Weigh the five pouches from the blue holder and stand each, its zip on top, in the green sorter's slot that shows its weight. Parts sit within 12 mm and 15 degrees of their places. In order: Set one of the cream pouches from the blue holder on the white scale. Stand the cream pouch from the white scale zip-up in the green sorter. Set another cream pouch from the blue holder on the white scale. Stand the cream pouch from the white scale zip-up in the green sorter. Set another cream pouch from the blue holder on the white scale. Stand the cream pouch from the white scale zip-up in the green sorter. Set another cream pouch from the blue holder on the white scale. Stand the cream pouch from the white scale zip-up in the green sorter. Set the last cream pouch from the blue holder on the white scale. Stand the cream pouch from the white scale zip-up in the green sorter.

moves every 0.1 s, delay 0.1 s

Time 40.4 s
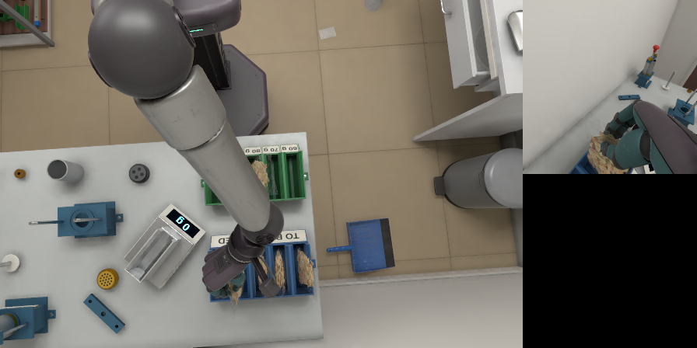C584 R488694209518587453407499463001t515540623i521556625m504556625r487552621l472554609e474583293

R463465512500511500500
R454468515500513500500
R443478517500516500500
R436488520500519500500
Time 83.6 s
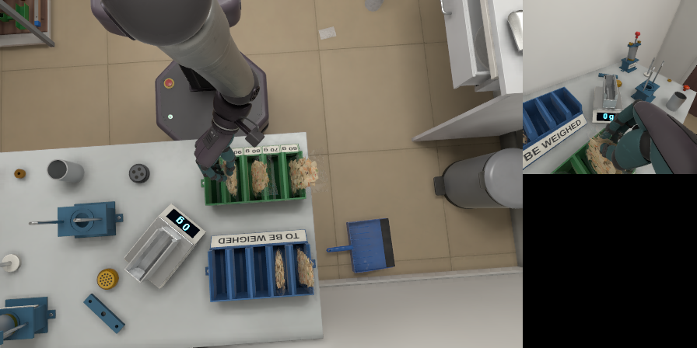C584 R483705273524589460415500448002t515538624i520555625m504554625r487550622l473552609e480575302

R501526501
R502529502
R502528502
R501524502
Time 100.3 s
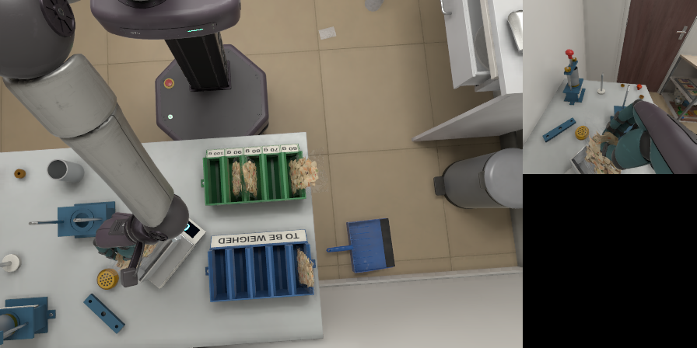C584 R429691227489587452403500523004t515539624i520559625m504559625r487555622l472556609e447574294

R497517499
R497519499
R498523499
R499527499
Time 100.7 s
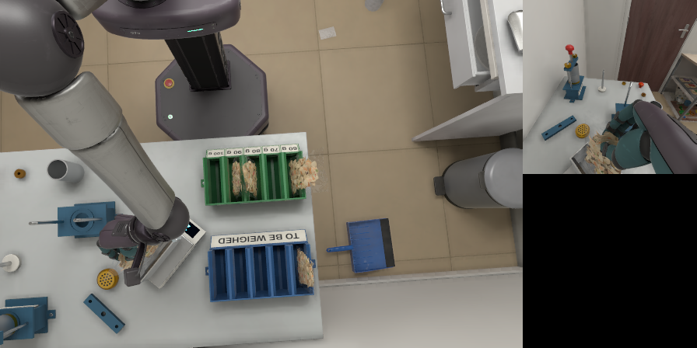C584 R429696226489587452403500522004t515539624i520559625m504559625r487555622l472556609e448578291

R499530500
R499527501
R498523501l500501500
R497515502t500495501i501505501m500507501r500508501l499508502
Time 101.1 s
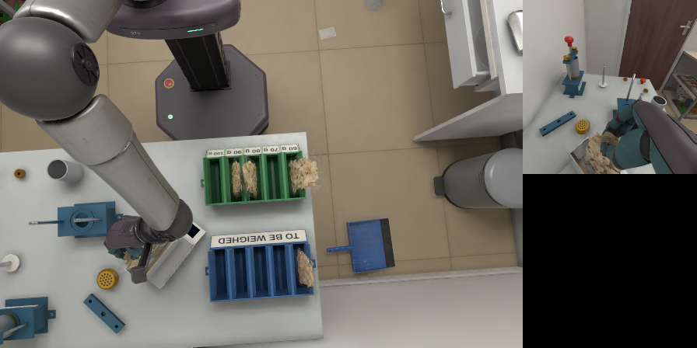C584 R428704226489587452403500522004t515539624i520559625m504559625r487555622l472556609e449585287

R497507503t500478502i501520502m500520502r500518501l498521503
R496501503500501500500t500467501i500527501m500525501r500528500l501528500
R496499504t500472499i500523499l501521498
R496498504500502500500m500513499r501513499l501514497
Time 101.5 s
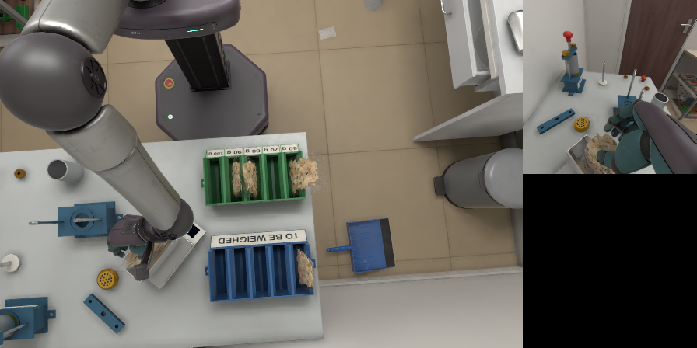C584 R428709226489587452403500522030t515527626i521571627m504572627r487568623l470571613e449588285

R496498504501503500500i500505499r500509499l501508498
R496497503501504500500m500504499
R495496503501505499500t500499500
R495496503501505499500
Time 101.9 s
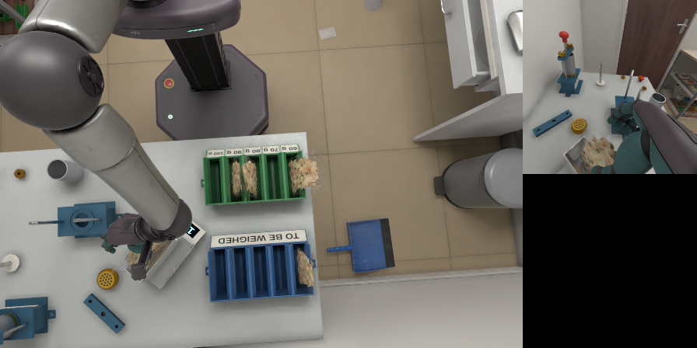C584 R427709227487587453403500525069t515505624i521589625m504589626r487589622l472590609e448588286

R495495503502505499500
R496496503502505500500
R496496503501505500500
R496497503501504500500
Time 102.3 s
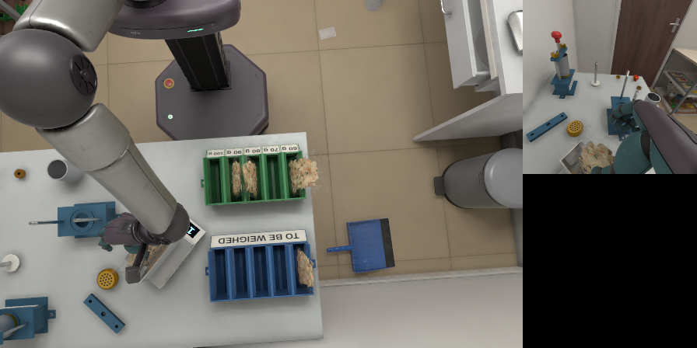C584 R425708228485588455405500531070t515504624i521589625m504590625r487590622l473590609e447587286

R496497503
R497498503500502500500
hold
hold
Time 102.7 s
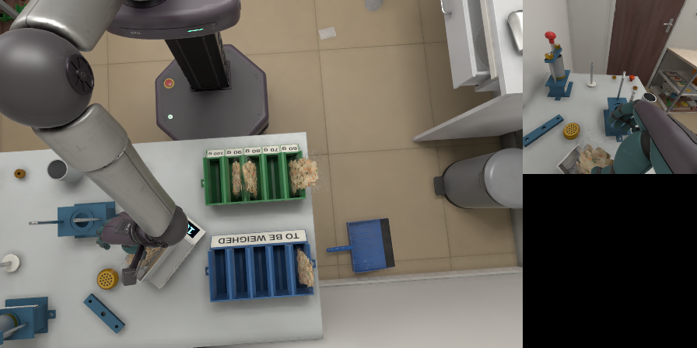C584 R424707228484588456406500534070t515504624i521589625m504590625r487590622l473590609e446587286

hold
hold
hold
R502499499t500513500i500487500m500488500r500488500l500489500e504502499
R504500497e505503499
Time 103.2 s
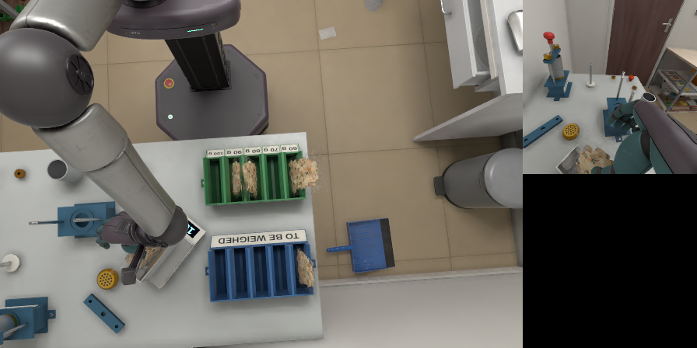C584 R424707229483588456406499535070t515504624i521589625m504590625r487590622l473590609e446587286

R506501495t500512500i500488500m500488500r500488500l500490500e505504498
R507502494t500510500i500489500m500488500r500488500l500490500e504506497
R508503494t500509500i500495500m500495500r500495500l500495500e504507496
R508505494t500502500i500495500m500495500r500494500l500496500e504508496
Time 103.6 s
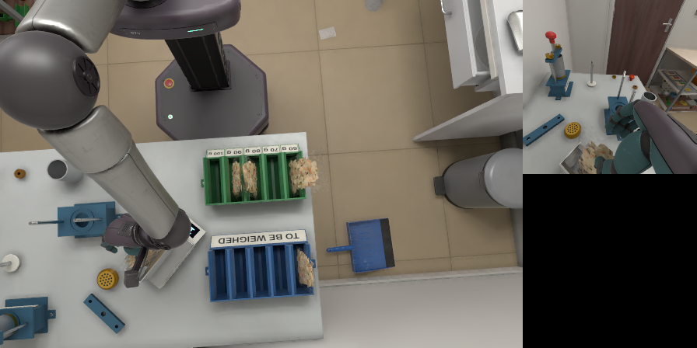C584 R425707227483588456406499535040t515519624i521573625m504574625r487575622l473576609e447588285

R508506494t500503500m500497500l500498500
R508506495t500501500m500498500
R508505495t500506499i500496499m500498499
R507503495t500501500i500498500m500499500
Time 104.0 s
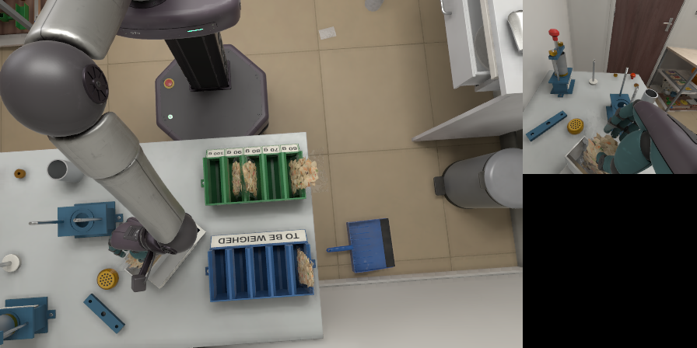C584 R428709225483588456406499535030t515524624i521569625m504569625r487569622l473572609e449591284

R505502497i500501500
hold
Ri500501500
Rt500504500i500496500m500495500r500494500l500495500
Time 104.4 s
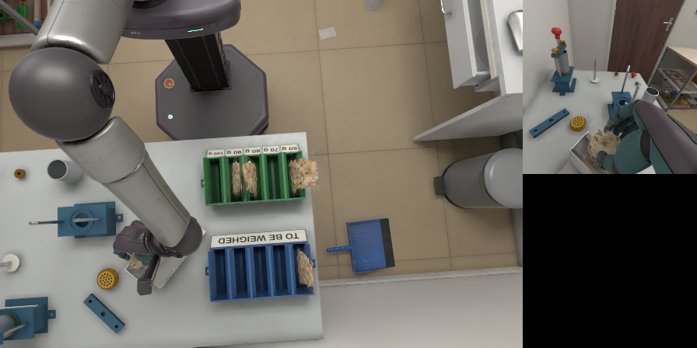C584 R430710223483588456406499535027t515525624i521568625m504568625r487569622l473571609e450592283

Rt500505500
Ri500495500m500495500r500494500l500495500
Rt500504500i500495500m500495500r500494500l500495500
Rt500504500i500495500m500495500r500494500l500495500
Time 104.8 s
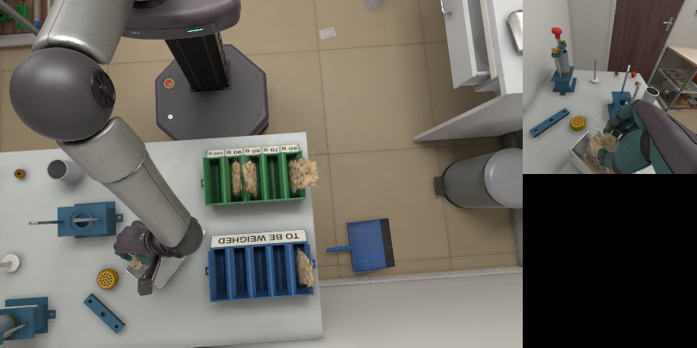C584 R430710223483588456406499535019t515530624i521564625m504563625r487563622l473566609e450592283

Rt500504500i500495500m500495500l500494500
Rt500504500i500495500
Rt500505500
Rt500505499i500497499m500498499r500495500l500494500
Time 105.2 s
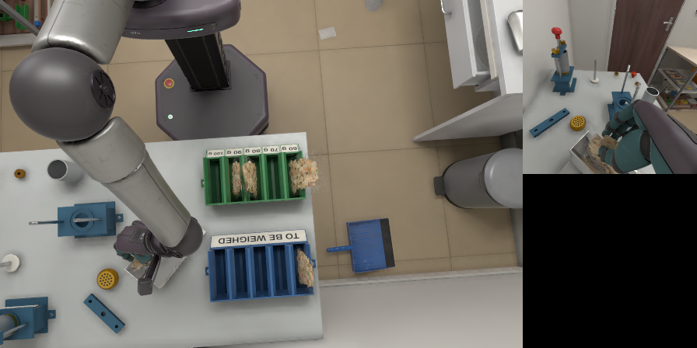C584 R430710223483588456406499535010t515533625i521559626m504558626r487557622l472560609e450592283

Rt500508498i500496499m500496499r500494500l500494500
Ri500495499l500495500
hold
Rt500506498m500497499r500498499l500498500
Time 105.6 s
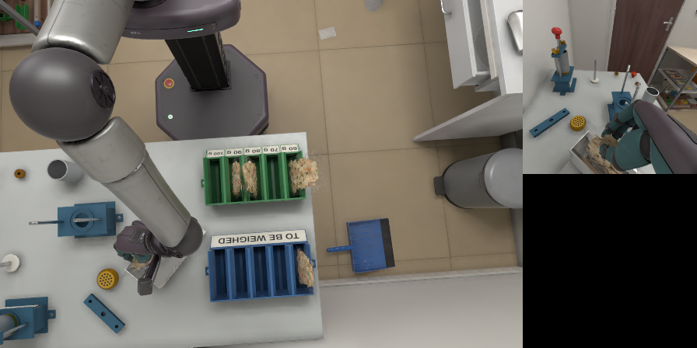C584 R430710223483588456406499535004t515536624i521556626m504556625r487552622l472554610e450592283

R499498501r500498499
R499496501
R499493501
R499489501r501498500
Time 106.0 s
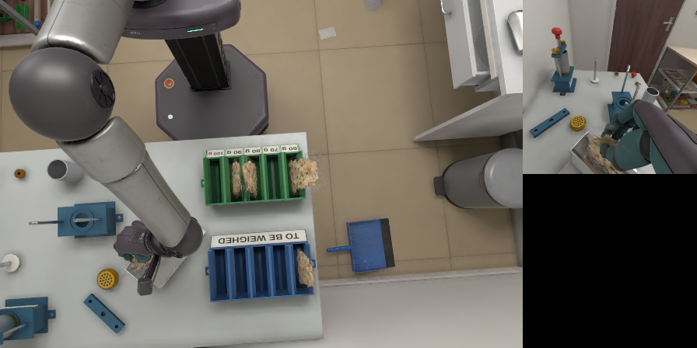C584 R430710223483588456406499535002t515537624i521555625m504554625r487551622l472552610e450592284

R500481501
R500472500
R500460500
R500453500t501506499
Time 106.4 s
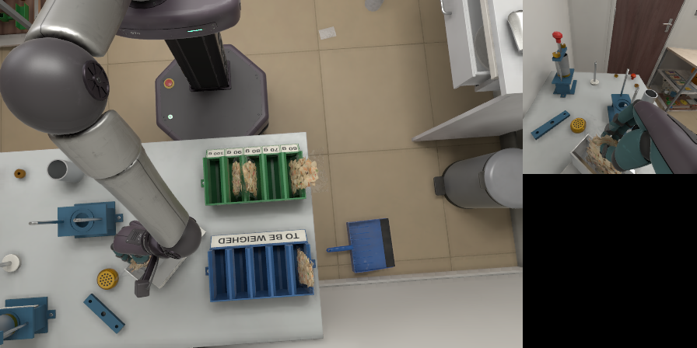C584 R430706223483588456406500535002t515537624i521555625m504554625r488550622l472552610e449588285

R500452501
R500457501
R500467501i499496499m500497499l500499500
R500477501t500506498r500498500
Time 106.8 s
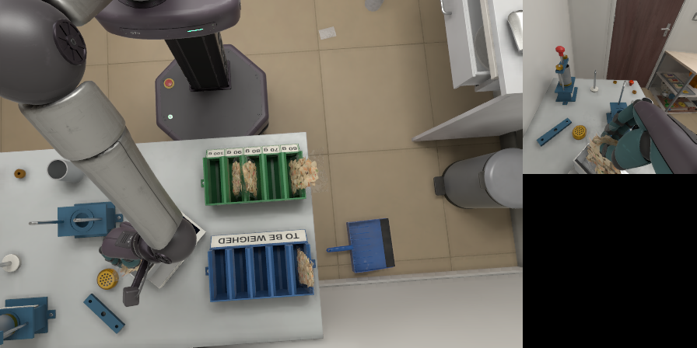C584 R430691223483588456406499535002t515538624i521555626m504554625r488550622l472552610e447579291

R500486501
Rt501507498m501497499
Rt501507498
hold
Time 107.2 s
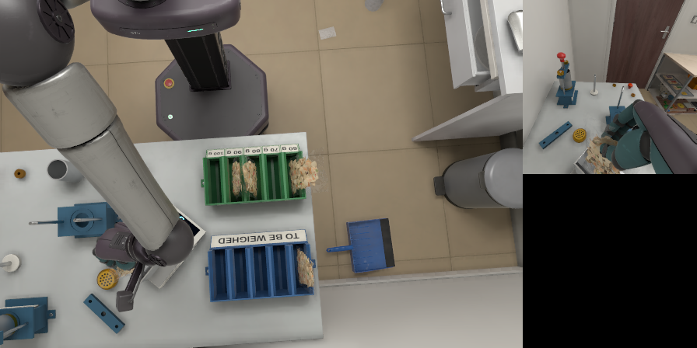C584 R431685223483588456406500535002t515537624i520555626m504554625r488549622l472551610e447575293

Rl500499500
hold
hold
R501496503500499499500
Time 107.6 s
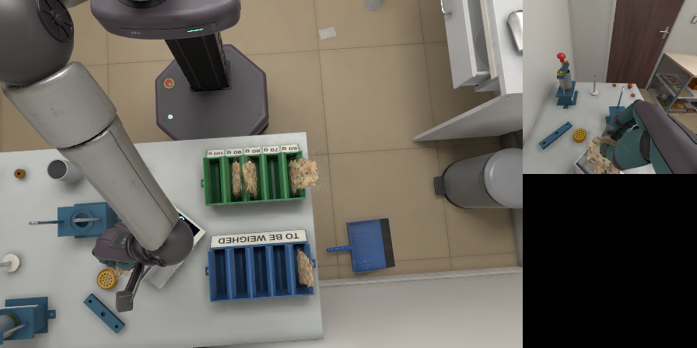C584 R431685223483588456406499535001t515537624i520555626m504554626r488549622l472550610e447575293

R503492506500497499500
R508488512500494500500
R512487518500491500500
R518489525500488500500
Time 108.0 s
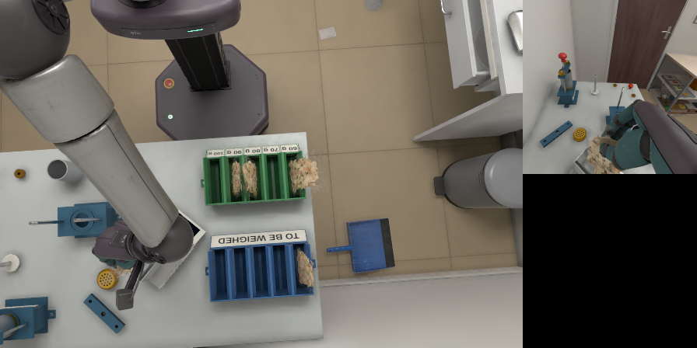C584 R432684224485588456405500532002t515537624i520555626m504554626r488549622l472550610e447573295

R522493532500484500500
R527496539500480500500
R532498544500478500500
R534499548500476500500
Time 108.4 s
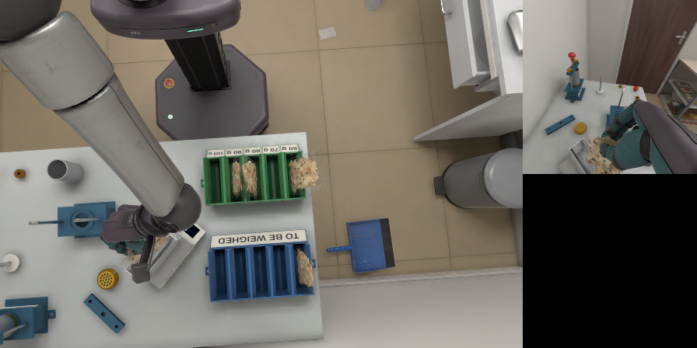C584 R437681231490588454402500520001t515538624i520555626m504554626r488549622l472550610e449566301

R536499550501475500500
R536499550501474499500
R536500550501474499500
R534501549500475499500
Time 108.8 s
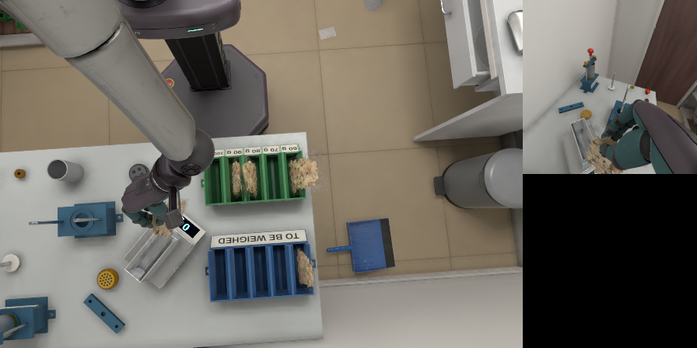C584 R449681246502588453400499494001t516538624i520555626m504554626r488549622l472550610e452559310

R532504546500476500500
R529512541500479500500
R525521536500482500500
R520529529500485499500
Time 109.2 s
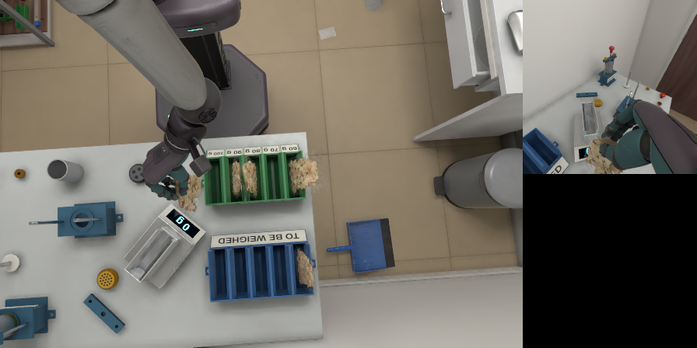C584 R461682262516588456407499464001t516538624i520555626m504554626r488548622l472550610e455555315

R515531522500488499500
R510525515
R505516509500496500500
R502507505500498500500
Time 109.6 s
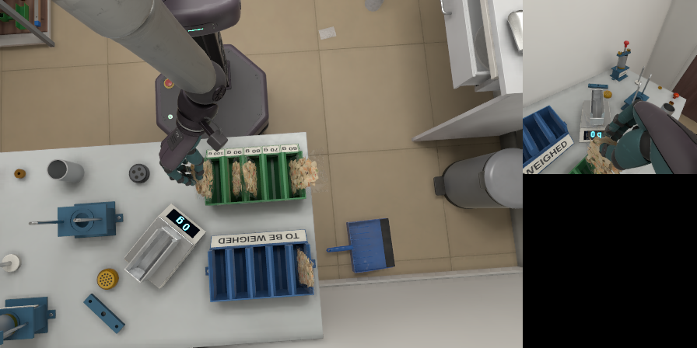C584 R467691270522588459413500452001t516538624i520555626m504554626r488548622l472550610e460562307

hold
R499500502
hold
hold
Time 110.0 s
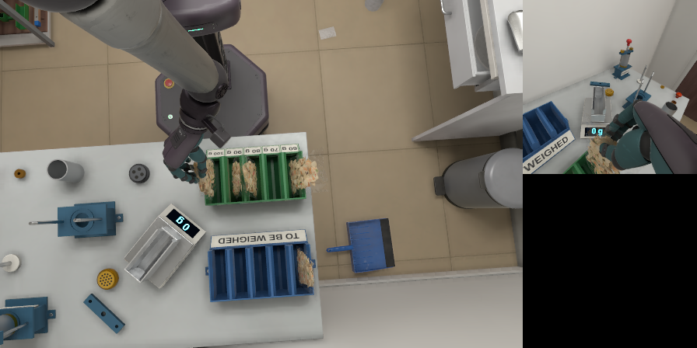C584 R468693271523588459413500450001t516538624i520555626m504554626r488548622l472550610e461564305

hold
hold
hold
hold
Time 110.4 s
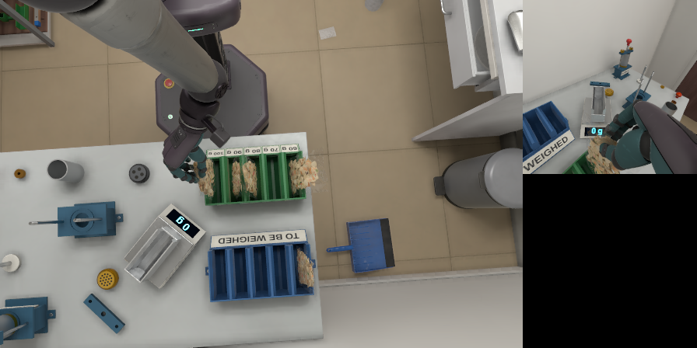C584 R468693271523589460413500450001t516538624i520555626m504554626r488548622l472550610e461564305

hold
hold
hold
R499501501500498500500
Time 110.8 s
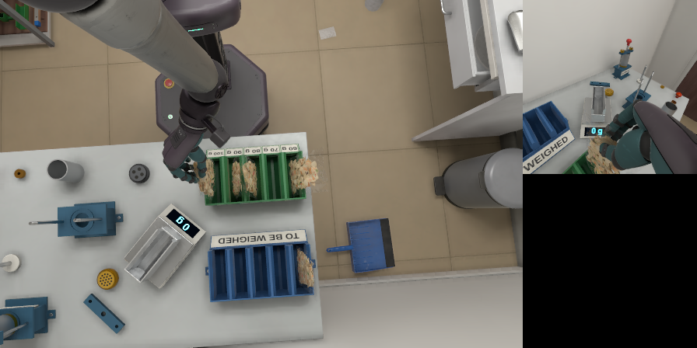C584 R468693271523589460413500450001t516538624i520555626m504554626r488548622l472550610e461564305

R499504501500497500500
R499511501500496500500
R499516501500496500500
R499519501
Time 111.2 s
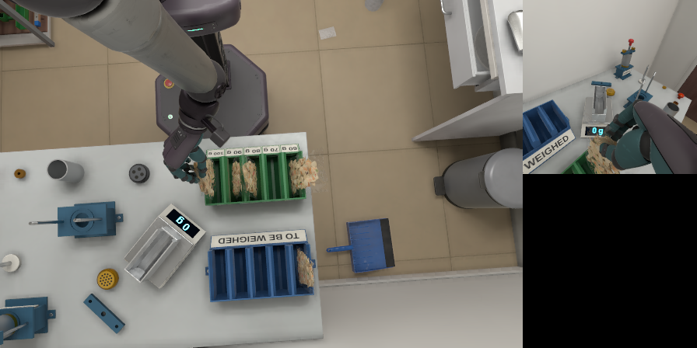C584 R468695271524589460415500448001t516538624i520555626m504554626r488549622l472550610e461565304

R499519501
R499518501
R500517501
R500516500
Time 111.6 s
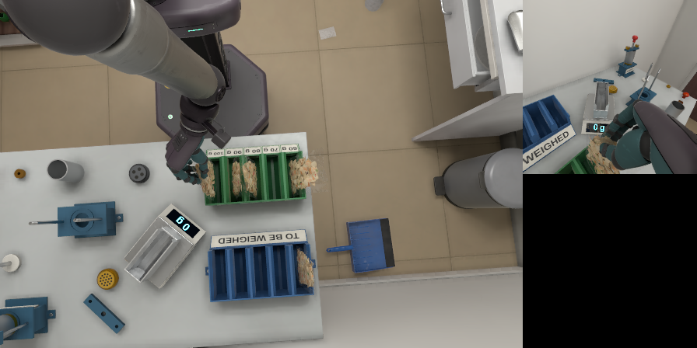C584 R468701271525589461416500446001t516538624i520555626m504553626r488549622l472550610e462571298

R499517500
R500519500
R501523501
R505527502
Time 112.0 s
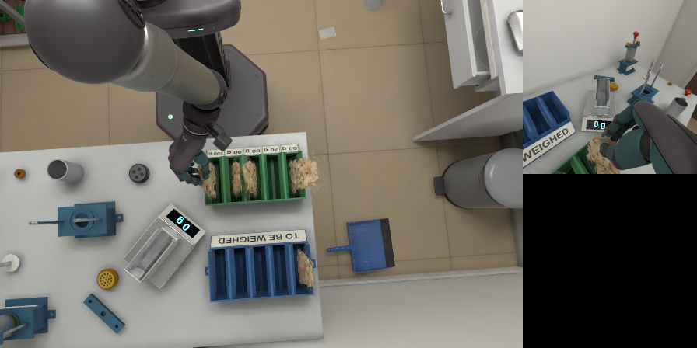C584 R468706271525589461416500446001t516538624i520555626m504553626r488549622l472550610e463578293

R507530503
R507527504
R505523504
R503515503t500504499i500498499m500500499r500503500l500504500
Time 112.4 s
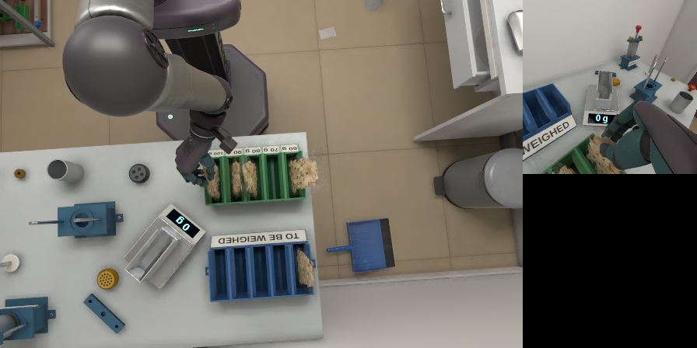C584 R470715271525589461416500446001t515538624i520555626m504553626r488549622l472550610e467587288

Rt500498500i501503500m500505500r500508500l500509500
Rt500494500i501506500m500508500r500511499l500511500
Ri500506500m500507500l500510500
Rr500507500l500507500
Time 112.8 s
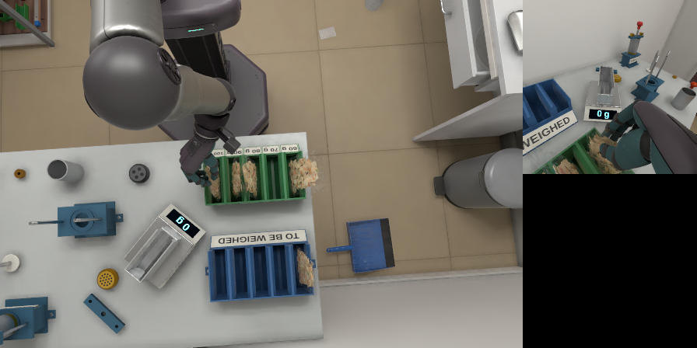C584 R471719272525589461416500446007t515536624i521558626m504558625r488556622l472558610e468592286

hold
Rr500502500
hold
R501499501
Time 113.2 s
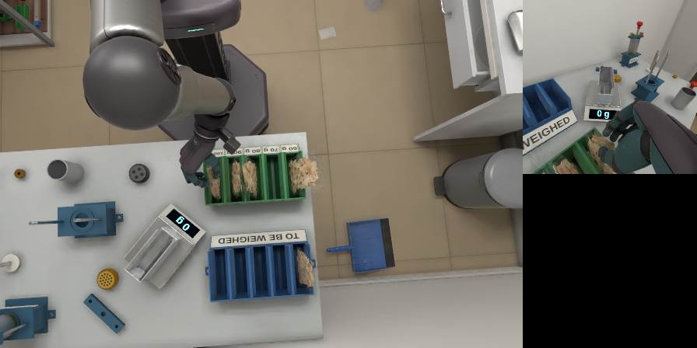C584 R471719272525589461416500446015t516532624i521562626m504562625r488562622l472564610e468592286

R503499501
R505499501
R507499501
R507499502
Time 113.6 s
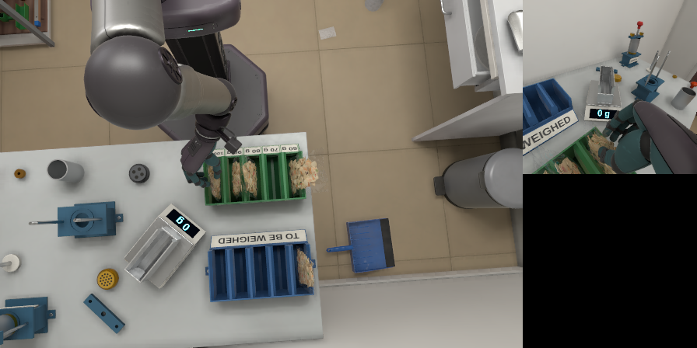C584 R472719272525589461416500446015t516532624i521562626m504562625r488562621l472565610e469592287

R506500502
R504500501
hold
hold
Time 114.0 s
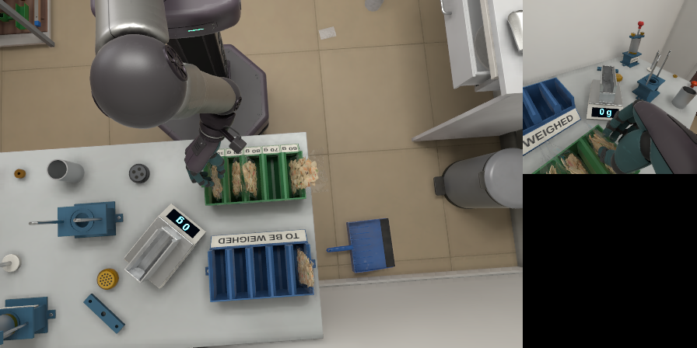C584 R474719272525589461416500446015t516532624i521562626m504562625r488562621l472565610e470592287

R499499501
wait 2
R500494501
R500488501
R501478501
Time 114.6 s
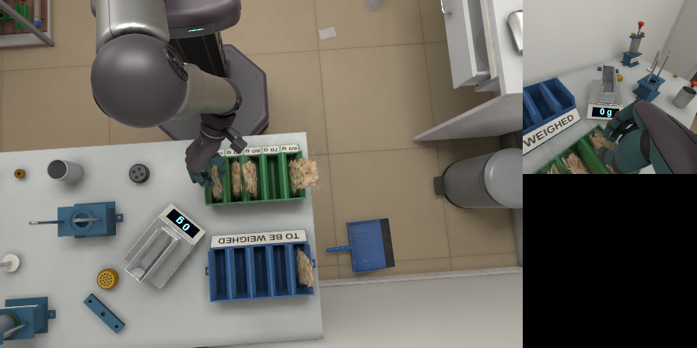C584 R475719272525589461416500446015t516532624i521562626m504562625r488562621l472565610e470592287

R502469501
R502461501
R502458500
R508461496
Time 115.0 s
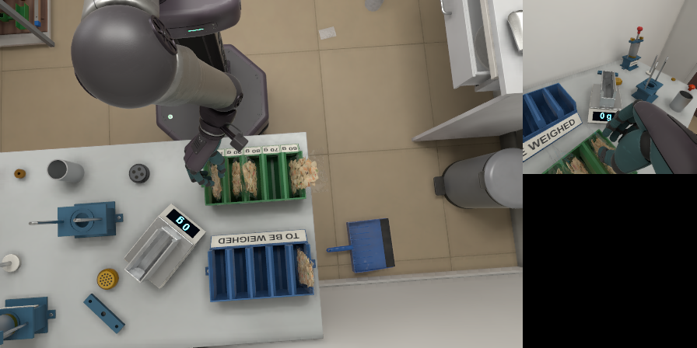C584 R476711272525589461416500446015t516532624i521562626m504562625r488562621l472565610e469583291

R516467490500501500500t499494500i500506500m500506500r500506500l501506500
R532476480499503499500t499492500i500507500m500507500r500507500l501507500
R545485471499505499500r500506500
R556492465499505499500t500497500
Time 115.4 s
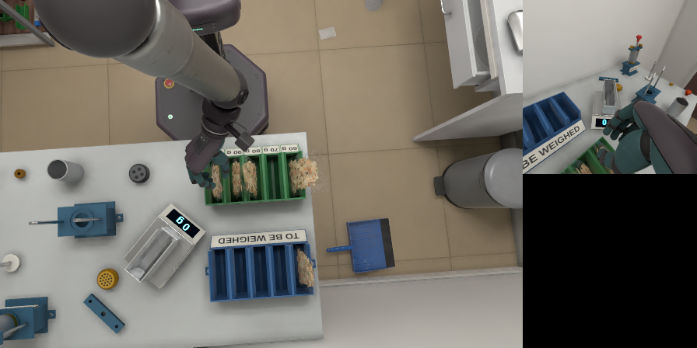C584 R480700269524588460415499447024t515527624i521566626m504567625r487567621l473569610e467572299

R562496461499506499500
R564498460499506499500
R564499460499506499500
R564499459499506499500
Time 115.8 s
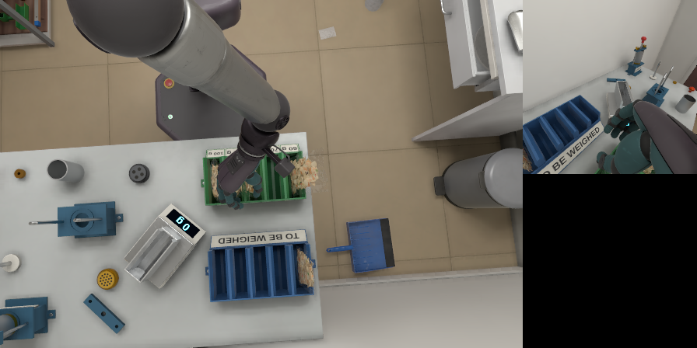C584 R496698259523588458413500451029t515524624i521569626m504569625r487570622l473571610e474575299

R564500460499506499500
R561505461499506499500
R556512464499506499500
R545522471
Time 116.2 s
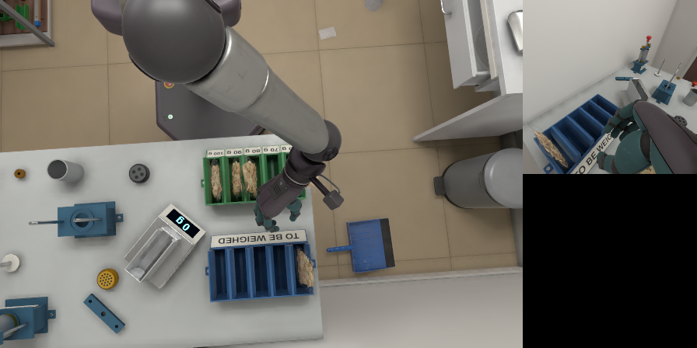C584 R519698244520587456409500458029t515524624i521569626m504569625r487570622l473571610e483584296

R532530480499503499500
R517530489
R508524495499501500500
R502515499
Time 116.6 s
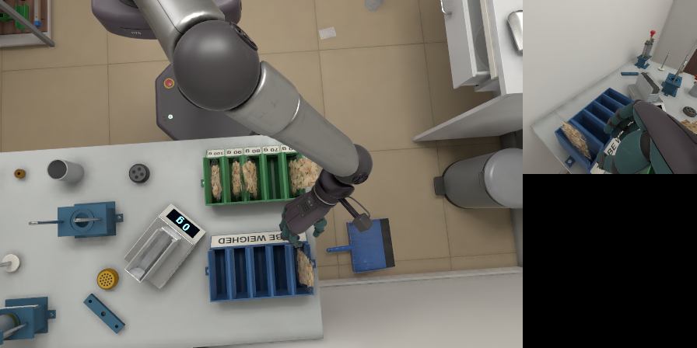C584 R531706236519587455407500462029t515524624i521569626m504569625r487570622l473571610e491598293

hold
R499502501
hold
hold
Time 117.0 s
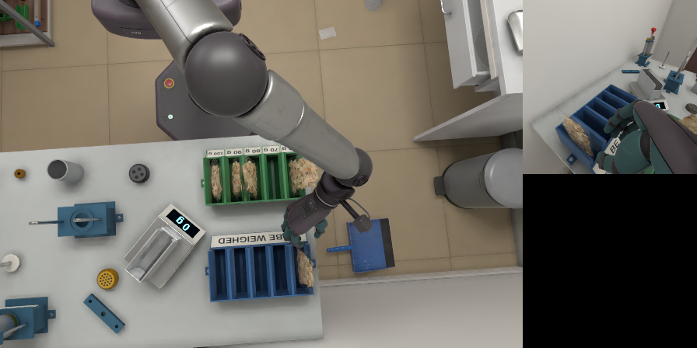C584 R532710235518587454407500463029t515524624i521569626m504569625r487570622l473571610e493602293

R499503500
R500508499
R501517496
R502523493
R502524488
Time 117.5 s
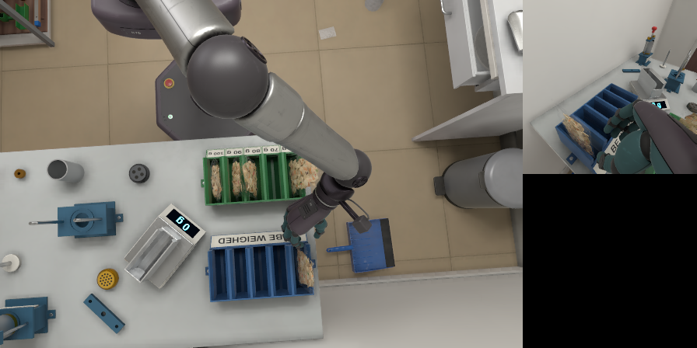C584 R532713235518587454407500463029t515524624i521569626m504569625r487570622l473571610e493604293

R502519483
R502512478
R500505474
R495501474
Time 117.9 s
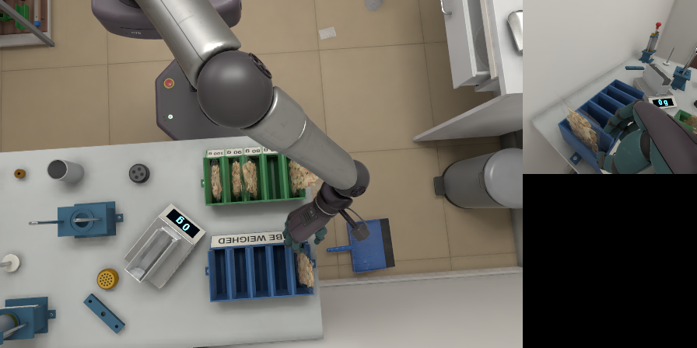C584 R533720230518587454407499463029t515524624i521569626m504569625r487570622l473571610e495612291

R489500476
R485499477
R484499478
R488499478
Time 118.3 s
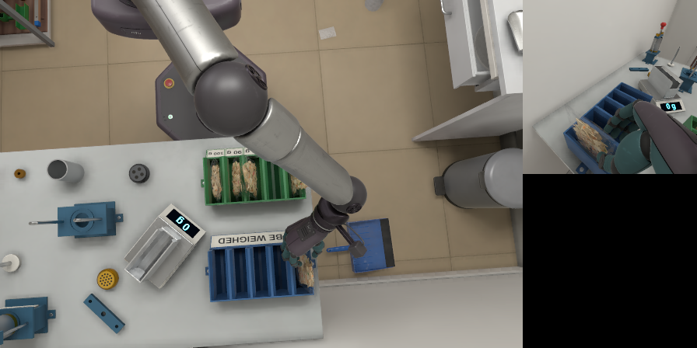C584 R531720222518587454407500462029t515524624i521569626m504569625r487570622l473571610e492615290

R494499479
R499499482
R500499485
R500499491
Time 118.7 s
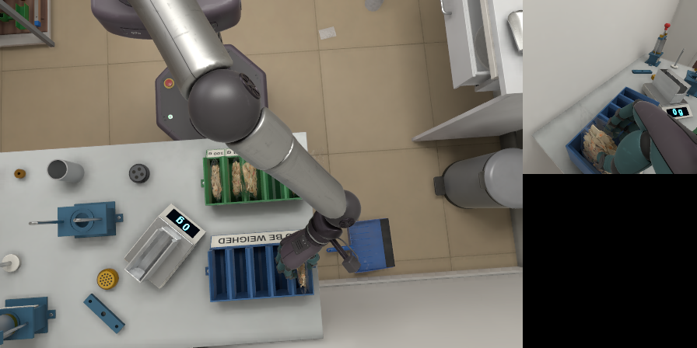C584 R529720215518587454407500463029t515524624i521569626m504569625r487570622l473571610e490618288

hold
hold
Rt500506500i500494500m500495500r500495500l500496500
hold
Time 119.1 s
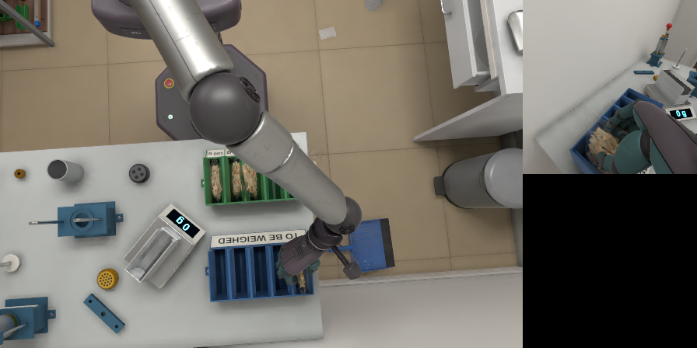C584 R529720212518587454407500463029t515524624i521569626m504569625r487570622l473571610e490619288

Rt500505500i500493500m500495500r500495500l500495500
Rt500504500i500493500m500495500r500495500l500495500
Rt500504500i500493500m500495500r500495500l500494500
Rt500505500i500495499m500495500r500495500l500494500
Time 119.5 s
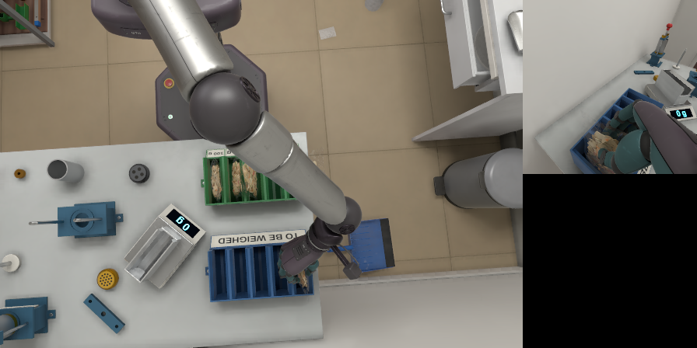C584 R529720212518587454407500463017t515530624i521562626m504563625r487563622l473566610e490619288

Rt500505500m500495500r500495500l500495500
Rt501502499i500497499m500499499r500494500l500495500
Rt501506498i500494499m500499499r500492500l500493500
Rt501508498i500493499m500499499
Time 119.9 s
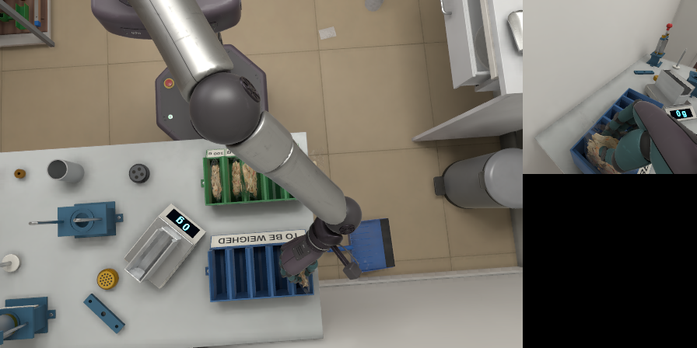C584 R529720212518587454407500463009t515533625i521558626m504558625r487557622l472559610e490619288

hold
hold
Ri500496499m500498500r500498500l500499500
R499497501l500499500
